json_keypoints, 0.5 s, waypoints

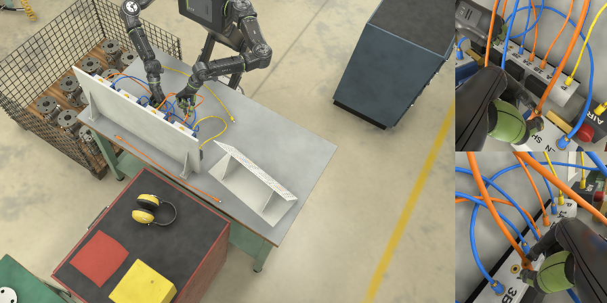R 619 62 905, 66 -20 -72, 1 97 -26, 2, tips 13 34 125, 16 58 126, 6 45 62, -10 43 56, -22 42 51. L 610 287 1046, 66 39 -64, 4 83 55, 2, tips 15 -34 124, 16 -58 125, 6 -45 63, -10 -43 56, -22 -42 51. Base. Camera 1389 955 2550, -42 -24 -88, -54 84 3
{"right": {"points": [540.1, 86.4, 992.3, 619.0, 51.2, 908.3, 619.3, 72.4, 902.5], "thumb": [13.3, 34.5, 124.6], "index": [15.6, 58.0, 126.4], "middle": [6.4, 44.8, 62.3], "ring": [-10.1, 42.6, 55.6], "little": [-22.0, 42.0, 50.7]}, "left": {"points": [530.9, 239.3, 1123.0, 610.1, 295.8, 1052.0, 609.1, 277.5, 1039.7], "thumb": [15.4, -34.3, 123.7], "index": [15.8, -58.0, 124.8], "middle": [6.4, -44.7, 62.8], "ring": [-10.5, -42.6, 56.1], "little": [-21.9, -41.5, 50.9]}, "base": [0.0, 0.0, 0.000]}

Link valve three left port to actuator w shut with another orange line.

{"right": {"points": [544.3, 90.9, 976.6, 623.6, 59.8, 891.5, 623.1, 79.1, 886.4], "thumb": [15.4, 46.5, 121.6], "index": [17.7, 45.1, 122.5], "middle": [6.4, 44.9, 62.4], "ring": [-10.1, 43.6, 55.6], "little": [-21.6, 42.0, 50.7]}, "left": {"points": [546.4, 234.7, 1122.1, 626.8, 288.4, 1050.3, 625.1, 271.6, 1038.7], "thumb": [16.5, -40.3, 121.7], "index": [16.9, -51.2, 122.7], "middle": [6.3, -44.5, 62.6], "ring": [-10.5, -43.6, 55.1], "little": [-21.4, -41.3, 51.4]}, "base": [0.1, 0.1, 0.000]}
